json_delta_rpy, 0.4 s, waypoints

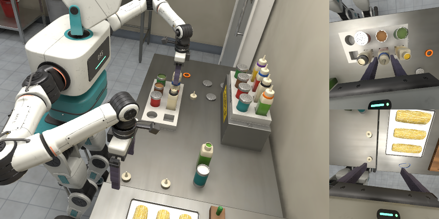R 360 -345 1057, 0 0 -100, 0 -100 0, 128. L 424 290 996, 0 1 -100, -9 100 1, 47. Base. Camera 526 -849 1780, -9 75 -66, 97 21 11

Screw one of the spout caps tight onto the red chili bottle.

{"right": {"position": {"x": 0.7, "y": 0.7, "z": -0.1}}, "left": {"position": {"x": 0.7, "y": -0.7, "z": 0.2}, "rotation": {"roll": -0.1, "pitch": 0.0, "yaw": 8.7}, "grip": 0.00}}
